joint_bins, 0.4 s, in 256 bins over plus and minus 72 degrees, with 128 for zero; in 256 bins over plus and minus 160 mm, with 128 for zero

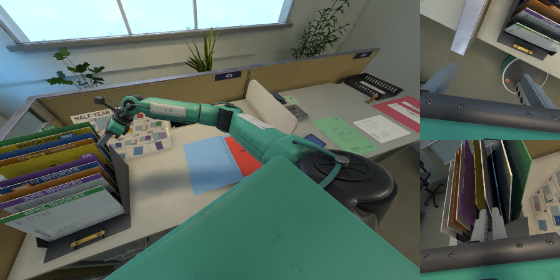R joints 66 17 -67 79 -83 53 -25, 662 121 279, 4 83 -56, 96 -19 -22, 8. L joints -12 109 19 101 110 -92 17, 481 539 433, 0 0 -100, 0 -100 0, 110. Torso joints 684. Base. Head -34 50. Camera 119 -40 720, 53 -36 -77, -56 -83 0

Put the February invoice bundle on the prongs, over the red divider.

128 124 127 124 127 127 128 21 128 128 128 128 128 128 128 255 128 128 128 128 128 128
